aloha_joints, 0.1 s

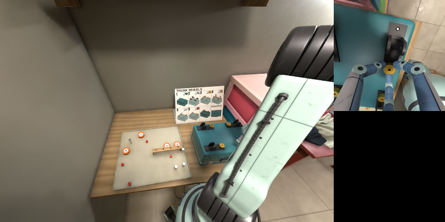R joints 82 18 124 12 38 138, 44 -388 185, 0 1 -100, -65 76 0, 21, tips 0 -18 146, 15 9 146, -18 9 146. Torso joints 282. Base. Camera 38 161 756, 58 -44 -69, -60 -80 0
[1.431, 0.309, 2.168, 0.218, 0.663, 2.405, 0.15, 0.000, -0.018, 0.146, 0.015, 0.009, 0.146, -0.018, 0.009, 0.146, 0.282, 0.000, 0.000, 0.000]

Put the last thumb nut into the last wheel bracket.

[1.432, 0.307, 2.171, 0.222, 0.661, 2.820, 0.04, 0.000, -0.006, 0.141, 0.001, 0.005, 0.140, -0.003, 0.000, 0.138, 0.282, 0.000, 0.000, 0.000]
